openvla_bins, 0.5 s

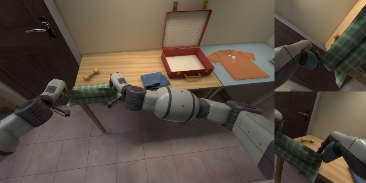R -142 -26 664, -38 24 89, -26 -95 15, 0, tips 20 51 153, 31 64 155, 4 57 152. L -432 0 652, -36 15 92, -6 98 -18, 0, tips 20 -53 153, 31 -65 156, 5 -58 152. Base. Head -6 54. Camera 599, 0 -59 -81

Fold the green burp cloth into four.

126 95 122 113 127 125 0 128 128 128 128 128 128 128 128 128 125 96 121 115 125 129 0 128 128 128 128 128 128 128 128 128 128 128 128 128 128
